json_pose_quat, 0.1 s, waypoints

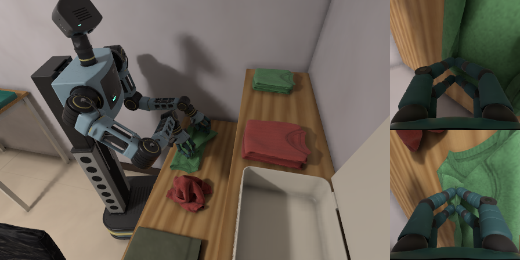R 438 -85 55, 41 -30 -86, -72 47 -50, 0, tips 18 -5 132, 19 9 132, -19 7 132, -19 -8 133. L 543 122 29, 60 -16 -78, -76 21 -62, 0, tips 19 6 130, 19 -7 131, -19 -6 131, -19 7 131. Base. Camera 494 -855 921, -2 74 -67, 100 -1 -5
{"right": {"position": [0.438, -0.085, 0.055], "rotation": [0.113, -0.455, 0.851, -0.236], "gripper": 0.000, "thumb": [0.018, -0.005, 0.132], "index": [0.019, 0.009, 0.132], "middle": [-0.019, 0.007, 0.132], "ring": [-0.019, -0.008, 0.133]}, "left": {"position": [0.543, 0.122, 0.029], "rotation": [0.200, -0.574, 0.750, -0.260], "gripper": 0.000, "thumb": [0.019, 0.006, 0.130], "index": [0.019, -0.007, 0.131], "middle": [-0.019, -0.006, 0.131], "ring": [-0.019, 0.007, 0.131]}, "base": [0.000, 0.000, 0.000]}

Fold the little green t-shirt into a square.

{"right": {"position": [0.416, -0.078, 0.036], "rotation": [0.115, -0.377, 0.876, -0.278], "thumb": [0.018, 0.023, 0.112], "index": [0.019, -0.031, 0.102], "middle": [-0.019, -0.032, 0.101], "ring": [-0.019, 0.034, 0.101]}, "left": {"position": [0.540, 0.124, 0.024], "rotation": [0.227, -0.563, 0.736, -0.300], "thumb": [0.019, 0.003, 0.129], "index": [0.019, -0.002, 0.129], "middle": [-0.019, -0.002, 0.129], "ring": [-0.019, 0.002, 0.129]}}
